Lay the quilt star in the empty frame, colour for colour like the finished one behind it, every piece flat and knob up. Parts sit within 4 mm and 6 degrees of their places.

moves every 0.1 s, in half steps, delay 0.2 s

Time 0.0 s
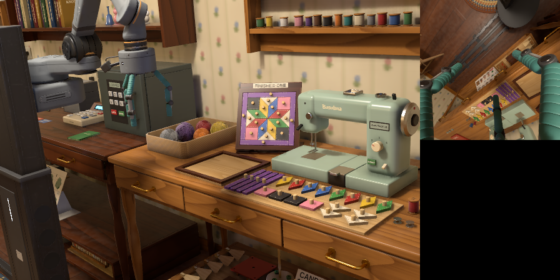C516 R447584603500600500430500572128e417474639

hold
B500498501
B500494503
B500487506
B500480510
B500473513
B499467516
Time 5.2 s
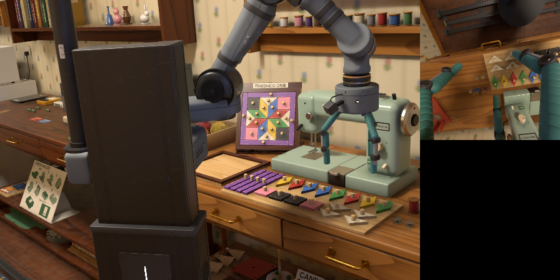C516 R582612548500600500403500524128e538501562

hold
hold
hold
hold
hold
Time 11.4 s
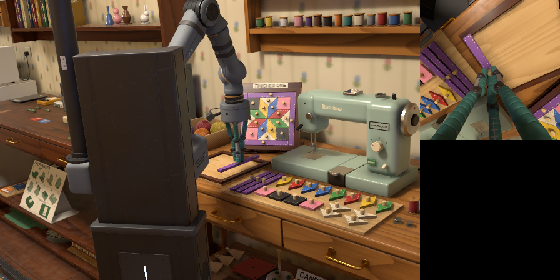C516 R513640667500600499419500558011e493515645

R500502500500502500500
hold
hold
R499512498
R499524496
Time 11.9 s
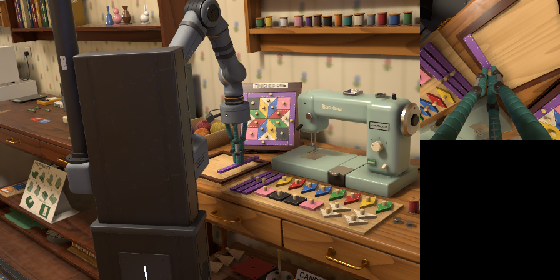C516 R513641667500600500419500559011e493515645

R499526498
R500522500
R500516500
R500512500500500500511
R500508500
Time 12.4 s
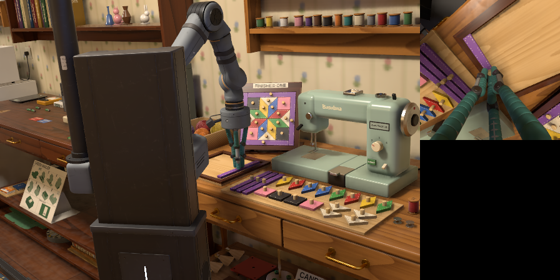C516 R513646667500600500419500559011e496519648

hold
hold
hold
hold
R500486500
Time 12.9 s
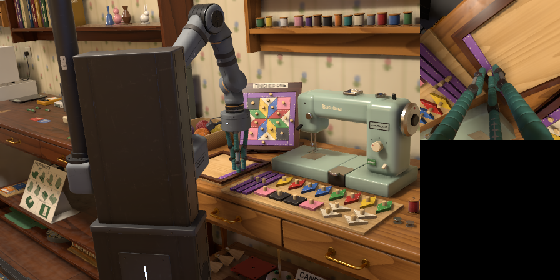C516 R513648667500600500419500559022e496520648

R501470498
R503458489500504500500
R507458478500512500500
R516472457500520500500
R523488436500528500500
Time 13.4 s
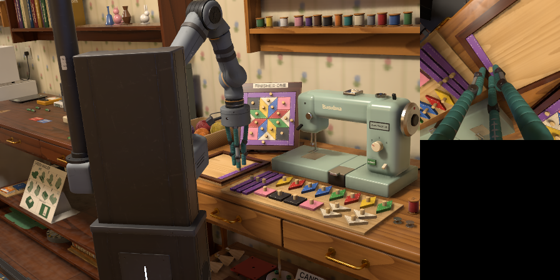C516 R513641665500600500421500561022e494514643

R529498422500530500500
R531502420500530500500
R524504432498528501500
R516508450498524501500
R509512473498516501500
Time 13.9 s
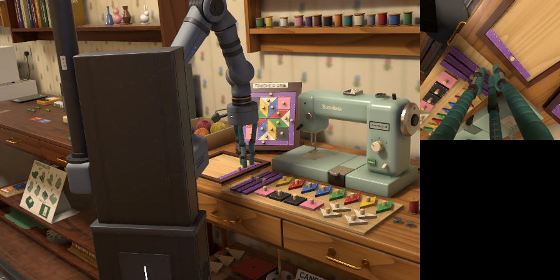C516 R520638647500600501439499579022e500511632

R505514486498508501500
R502510493
R501504498
R500502500
hold
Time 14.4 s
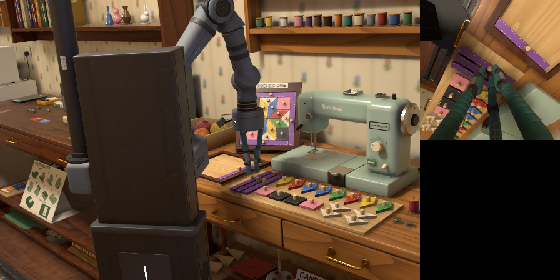C516 R522641641500600500447500585022e504512631

hold
hold
R500512500
R500524500
R500526500
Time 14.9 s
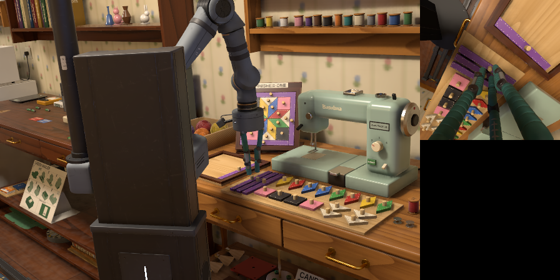C516 R522642641500600500447500585022e504513631

R500520500500502500486
R500514500
R500508500
hold
hold
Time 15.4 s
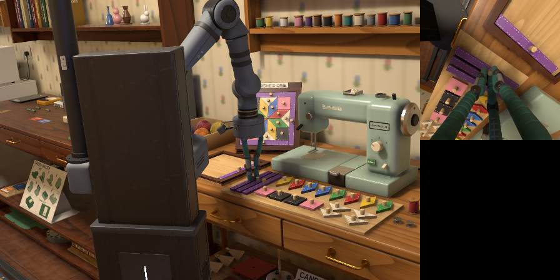C516 R522647641500600500448500585011e507517633

R500486500
R498470501
R497460503500506500490
R493458504500514500500
R486468510500524500500
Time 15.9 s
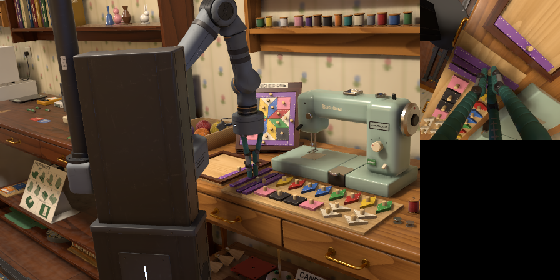C516 R522642642500600500449500586011e504513631

R477482516500534500500
R469492523500538500500
R464498528500536500500
R462500529500536500500
R460500529502538499500
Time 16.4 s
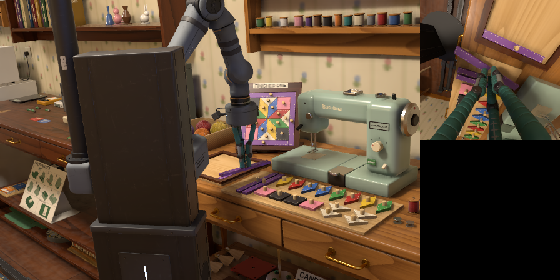C516 R515637646500600500476500597011e494509632

R460500529502538501500
R460500529501536502500
R460500529500536500500
R460500529500536500500
R460500529502538499500
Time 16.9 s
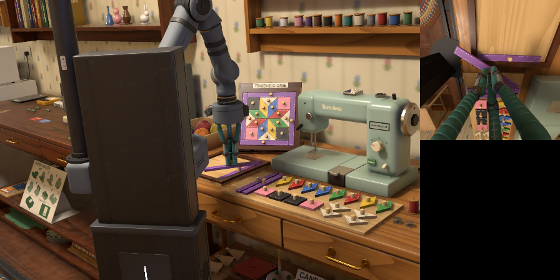C516 R504637654500600500511500599011e485510637

R462500529502538501500
R462500529501538502500
R462500529500536500500
R460500529500536500500
R460500529500538500500
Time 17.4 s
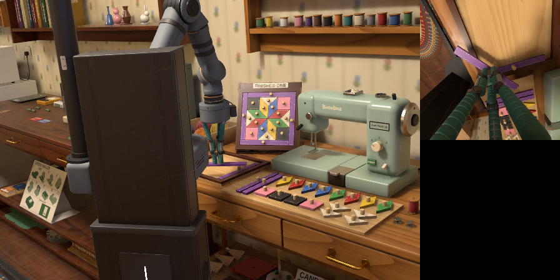C516 R494637662500600500545500589011e477511640

R460500529500538500500
R461500527502536499500
R465500526502536499500
R471500522501536502500
R477504516501534502500
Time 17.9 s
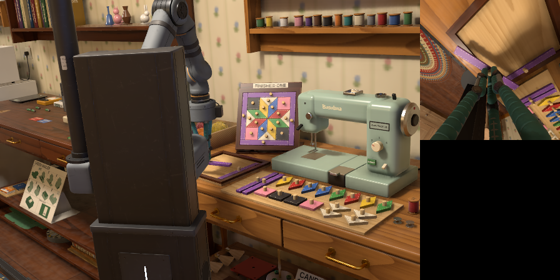C516 R483637669501600500573499569011e468512643

R485510512500530500500
R491514506500520500500
R495516503502510499500
R498512501
R500506500
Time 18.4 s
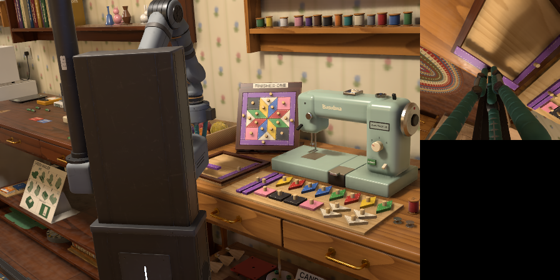C516 R479640672500600500586500550011e466514646

hold
hold
hold
R499514498
R499526498
R500526500
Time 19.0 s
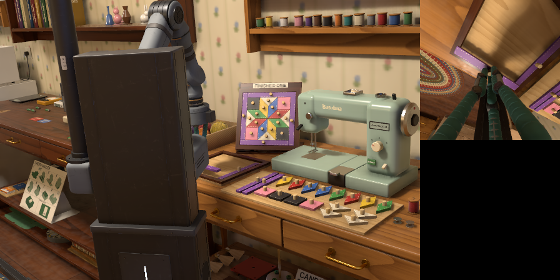C516 R479642672500600500586500550011e466516647

R500520500
R500516500500498500500
R500512500500498500511
R500508500500500500500
hold
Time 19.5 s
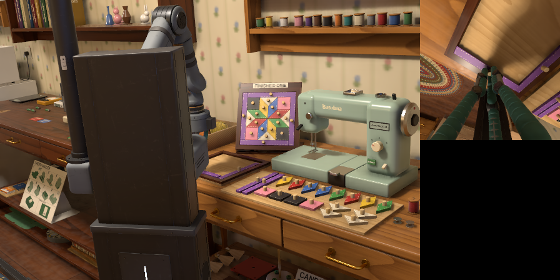C516 R479647672500600500586500551012e468520650

hold
hold
hold
R500486500
R502470499
R507458494
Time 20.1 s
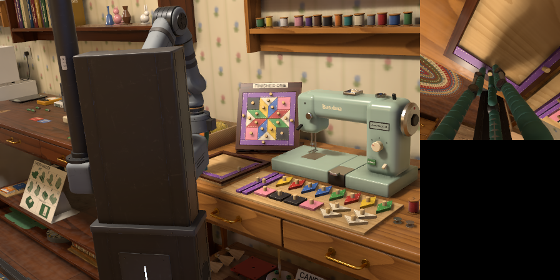C516 R479647671500600500586500551022e468519649

R515458488
R533472477
R551488464498502501500
R567498449
R581500438e555496465
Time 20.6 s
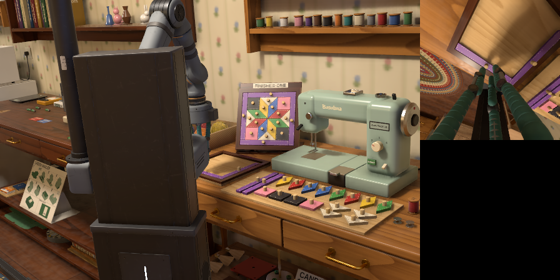C516 R484638668500600501586499551022e470513643

R588500434500502500500
R586500434
R589500436
R587500436
R578500442498502499500
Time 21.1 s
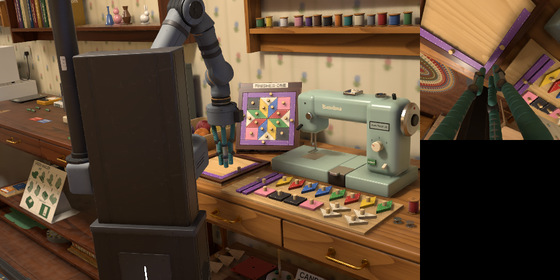C516 R507638651500600501587500549022e487512633

R565502450
R550504462
R536508472499502498500
R521512484
R509512494
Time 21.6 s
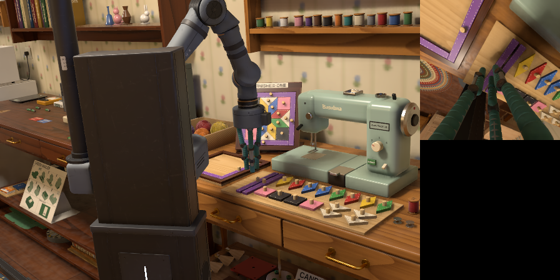C516 R525639639500600500587500549022e500513626

R504510499500500500500
hold
hold
hold
hold
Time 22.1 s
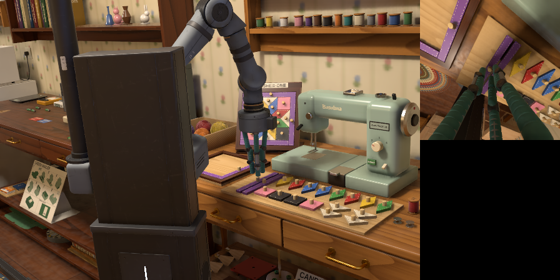C516 R527641637500600500588500548022e502515626

hold
R499514498
R498526499
R500526500
R500520500500500500486
R500512500
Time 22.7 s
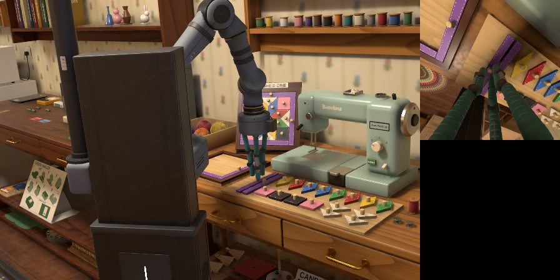C516 R526645637500600500588500548022e504517627

R500506500
hold
hold
hold
hold
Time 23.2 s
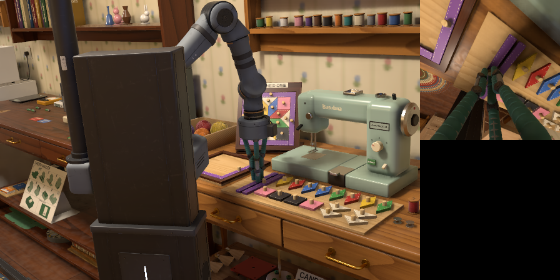C516 R526647637500600500588500548011e505519628

R500486500500500500490
R500472500
R499460504500494500500
R499458511500486500500
R497468521498476501500
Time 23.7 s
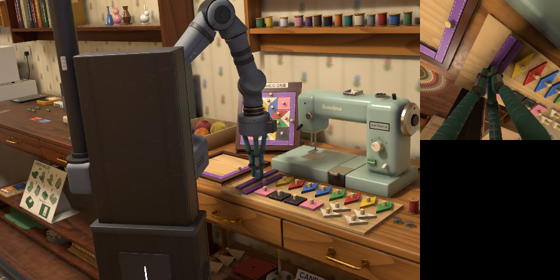C516 R526642637500600500587500549011e502515627

R496482532498468501500
R493494545500464500500
R494498555502464499500
R493500560500464500500
R493500560500464500500
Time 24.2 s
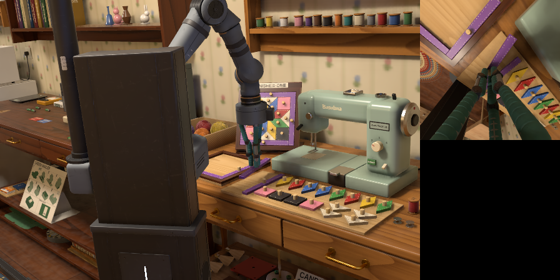C516 R525637647500600500569500572011e498513631

R493500560502464501500
R493500560502464501500
R492500558502464499500
R492500558502466499500
R493500560502466499500
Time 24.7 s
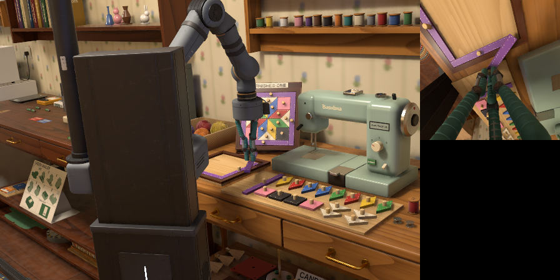C516 R523637663500600500541500591011e496516640

R493500560500464500500
R493500560500464500500
R492500558502464499500
R493500560502464501500
R492500558502466501500
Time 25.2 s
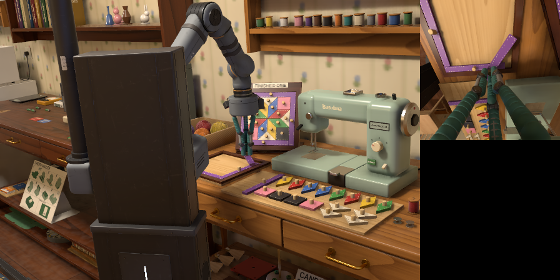C516 R521637679501600499509501600011e494519649

R493500560502464499500
R492500558502464499500
R493500553500464500500
R497500544500466500500
R496504534502468499500
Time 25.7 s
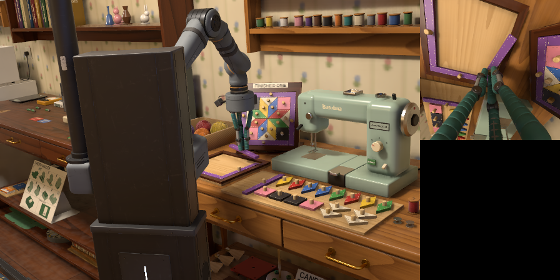C516 R518637694500600499475501597011e494525657

R498510523502472499500
R497514513502482499500
R500516506500490500500
R501512502
R501506502
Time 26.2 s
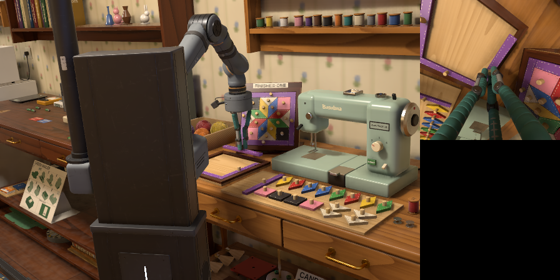C516 R518640700500600500455500589011e494528661

R501502502
hold
hold
hold
R500510500
R500522500
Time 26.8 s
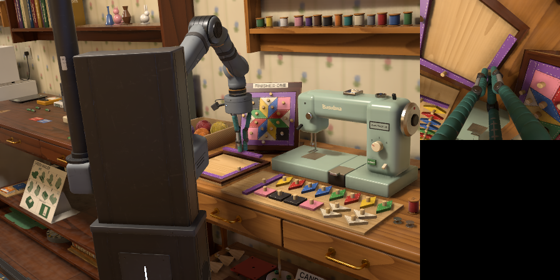C516 R518641700500600500455500589011e495529661

R500526500
R500522500
R500516500
R500512500502500499511
hold
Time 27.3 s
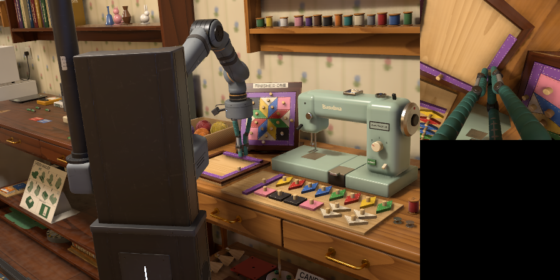C516 R518646700500600500455501589011e496533663

R500502500
hold
hold
hold
R500486500
R501470498
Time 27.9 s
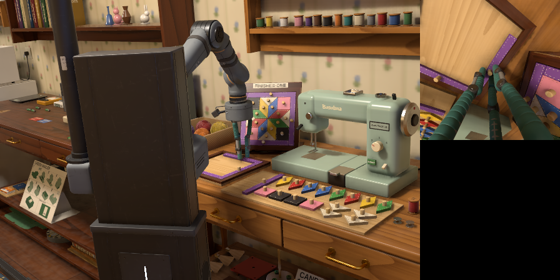C516 R518647700500600500455500589022e496533663

R501458489500496500500
R503458479498488501500
R506474461499480502500
R512490441499474502500
R516498419500472500500
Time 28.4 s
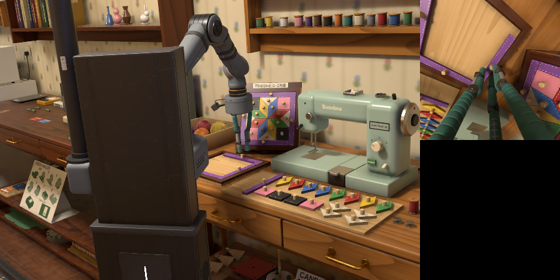C516 R518639697500600500449500586022e495525658

R518500402500470500500
R518500394498470501500
R520500394498472501500
R520500396498472501500
R520500394498470501500
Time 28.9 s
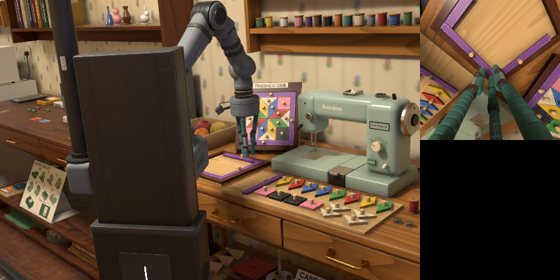C516 R523638673500600501428499569022e500516645

R520500394498470501500e523484444
R518500396498472501500e523488444
R515500407496472499500e527486454
R514502420496470499500e527488460
R513506439498472501500
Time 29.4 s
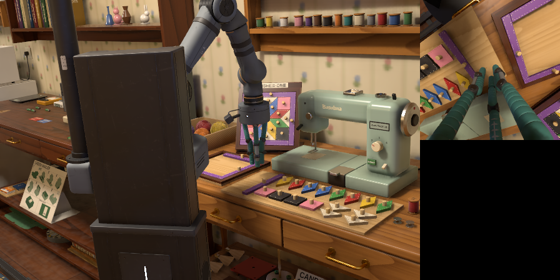C516 R528638645500600501412499548022e508510630

R509508456498478501500
R504512474498484501500
R501514487498492501500
R501510496
R502504499
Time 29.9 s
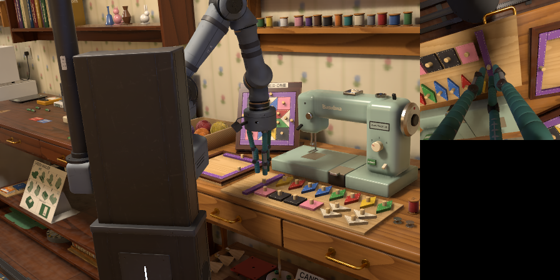C516 R531640633500600500404500528022e513511624

hold
hold
hold
R500514500
R500526500
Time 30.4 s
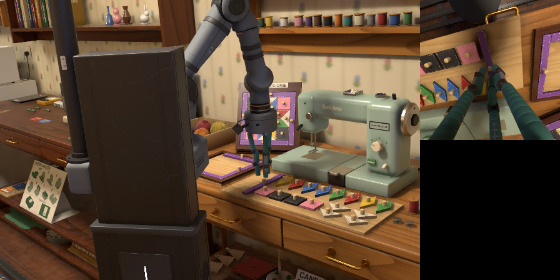C516 R531641632500600500404500528022e514511625

R500526500
R500520500500500500486
R500512500
R501506502
R500504500
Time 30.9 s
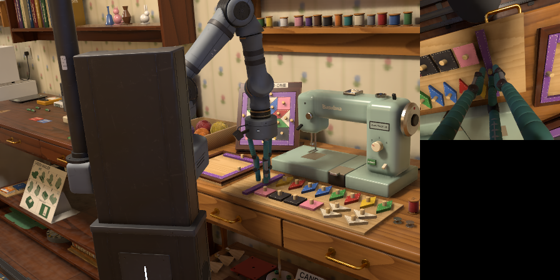C516 R531647632499600500404500528019e518516626

hold
hold
hold
R500502500500500500490
hold
hold
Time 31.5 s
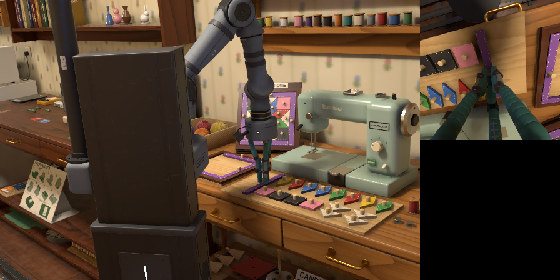C516 R531647632500600500404500528011e518516626

R500488500
R498472501
R493460506
R489458515
R479470532
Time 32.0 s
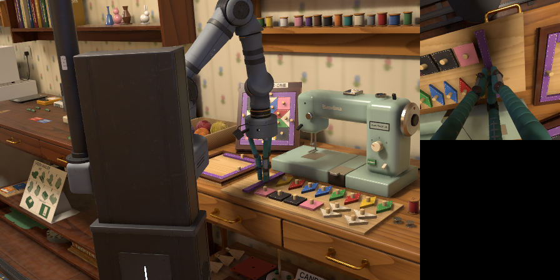C516 R531643633500600500404500529011e514512625

R471484549
R459494566
R450498579
R447500584502502499500
R446500584
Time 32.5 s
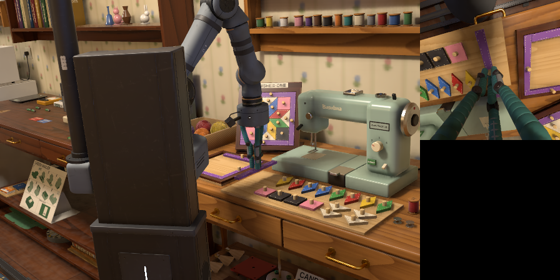C516 R523637645500600499404500529011e502509633

R446500584
R446498586
R446500586
R448500586
R448500586
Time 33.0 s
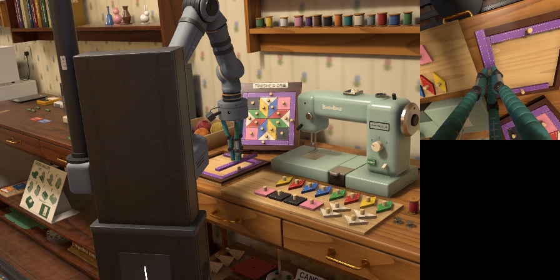C516 R508637668500600499404500529011e489512646

R447500584502502501500
R446500586
R447500584
R452500577
R459500564502500499500
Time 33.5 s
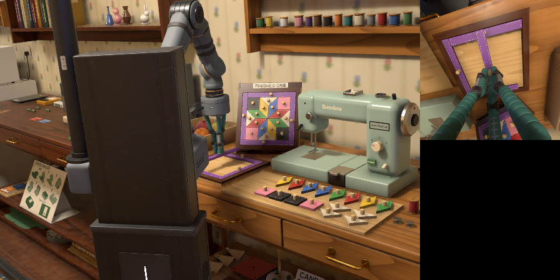C516 R494637691500600499405500531011e478518657

R471504549
R480510534
R489514520
R494516510
R499512504
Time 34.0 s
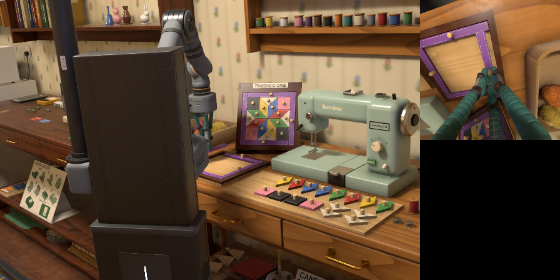C516 R485639704500600499405500531011e473524664

R501506502
hold
R500500500500502500500
hold
hold
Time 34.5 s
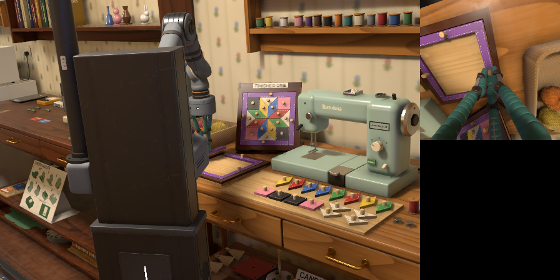C516 R484641705500600500405500531011e473525665

R499512498
R499522498
R500524500
R500520500
R500516500
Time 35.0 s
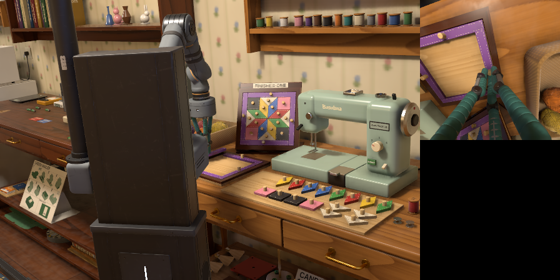C516 R484644705500600500405500531011e473528666

R500514500500500500511
hold
hold
hold
hold
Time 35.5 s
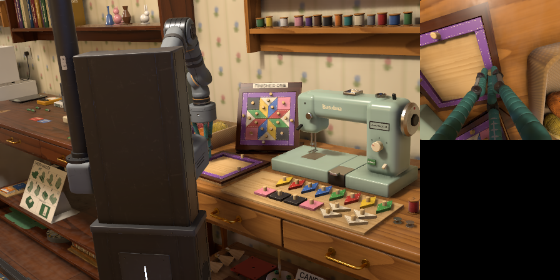C516 R484647705500600500405500531018e474529667

hold
R500486500
R499470498
R504460491
R508460483
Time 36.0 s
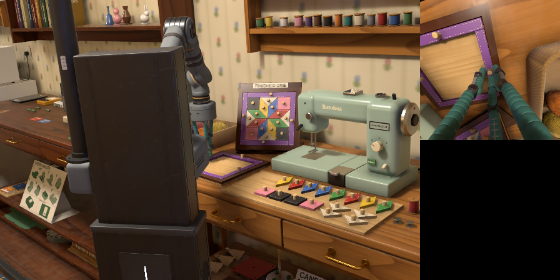C516 R484644705500600500405500531022e473527666

R518472466
R526490450500498500500
R537498428
R544500414
R546500407
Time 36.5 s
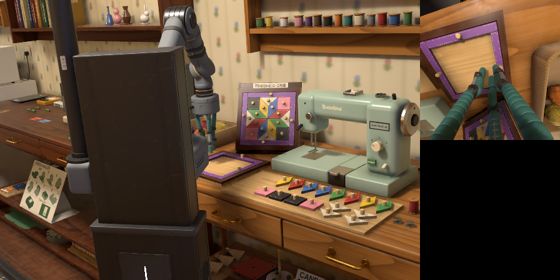C516 R490638694500600501405500530022e477519658

R546500405
R546500407
R546500407
R546500407498498501500e537486453
R546500407
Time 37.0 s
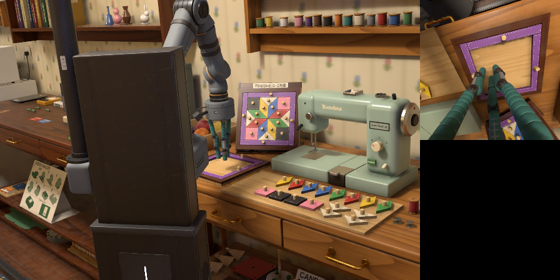C516 R503638669500600501405500530022e488512646

R546500405
R548500405
R546502407e538496447
R546500407e528502441
R546500407498498499500e524504440
